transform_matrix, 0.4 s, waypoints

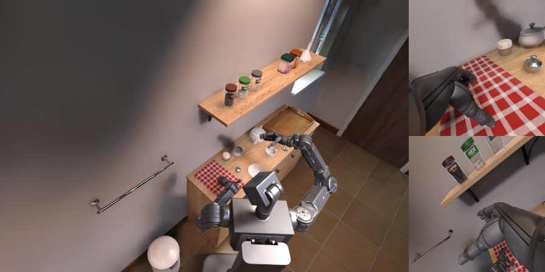R 449 -67 1399, -29 92 -26, 96 26 -14, 81, tips 13 -10 103, 18 89 104, 3 90 105, -11 90 102, -24 88 86. L 528 81 848, 34 -22 -91, -72 -69 -10, 81, tips 13 9 103, 18 -88 104, 3 -89 105, -10 -89 102, -23 -87 86. Camera -430 297 2324, 69 -2 -72, 2 -100 5
right matrix: 0.059 0.956 -0.288 0.449 0.288 0.260 0.922 -0.067 0.956 -0.138 -0.260 1.399; gripper: 0.081; thumb: 0.013 -0.010 0.103; index: 0.018 0.089 0.104; middle: 0.003 0.090 0.105; ring: -0.011 0.090 0.102; little: -0.024 0.088 0.086
left matrix: 0.609 -0.717 0.338 0.528 -0.689 -0.690 -0.223 0.081 0.393 -0.097 -0.915 0.848; gripper: 0.081; thumb: 0.013 0.009 0.103; index: 0.018 -0.088 0.104; middle: 0.003 -0.089 0.105; ring: -0.010 -0.089 0.102; little: -0.023 -0.087 0.086

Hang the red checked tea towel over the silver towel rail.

right matrix: 0.058 0.956 -0.288 0.448 0.289 0.261 0.921 -0.068 0.956 -0.137 -0.261 1.400
left matrix: 0.636 -0.731 0.245 0.534 -0.715 -0.679 -0.167 0.080 0.289 -0.069 -0.955 0.811; little: -0.024 -0.087 0.086
